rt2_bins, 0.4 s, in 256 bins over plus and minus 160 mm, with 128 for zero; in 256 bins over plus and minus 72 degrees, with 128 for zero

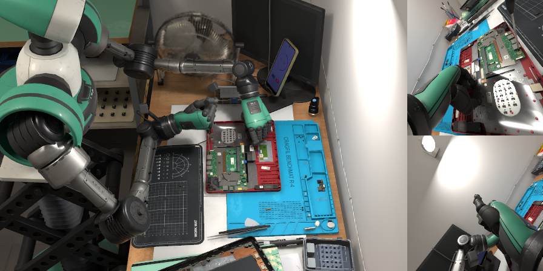R 447 100 215, 65 68 32, 68 -72 14, 0, tips 54 100 77, 23 46 57, 5 45 54, -13 42 48, -29 40 45. L 547 111 9, 1 -1 -100, -26 96 -2, 1, tips 18 -35 107, 18 -59 108, 6 -43 74, -10 -40 66, -22 -39 60. Base. Camera 439 -1183 1246, -2 73 -68, 100 -3 -6

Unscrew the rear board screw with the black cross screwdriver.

0 127 130 129 128 128 132 255 128 128 128 128 128 128 128 128 128 128 128 128 128 128 128 128 128 128 128 128 128 253 128 128 128 128 128 128 128 128 128 128 128 128 128 128 128 128 128 128
